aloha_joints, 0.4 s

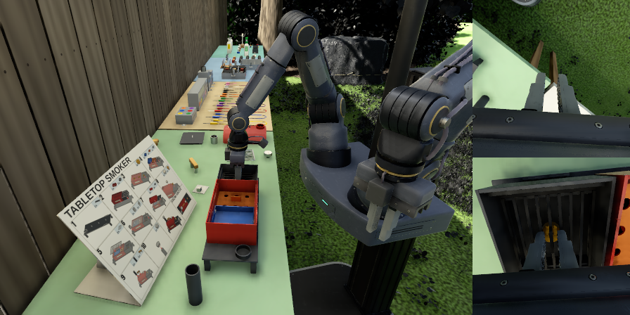R joints -44 47 -45 115 20 34 9, 408 -144 99, 0 0 -100, 30 95 0, 15. L joints 17 -12 -7 114 -21 71 2, 272 388 298, 0 0 -100, -34 94 0, 16. Torso joints 575. Base. Camera 618 729 675, -20 -85 -48, -97 23 -1
[0.302, -0.215, -0.117, 1.992, -0.366, 1.236, 0.029, 0.14, -0.776, 0.818, -0.785, 1.999, 0.357, 0.587, 0.163, 0.14, 0.575, 0.000, 0.000, 0.000]

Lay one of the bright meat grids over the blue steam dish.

[0.302, -0.216, -0.118, 1.993, -0.366, 1.236, 0.028, 0.14, -0.798, 0.801, -0.803, 1.997, 0.344, 0.613, 0.174, 0.14, 0.575, 0.000, 0.000, 0.000]
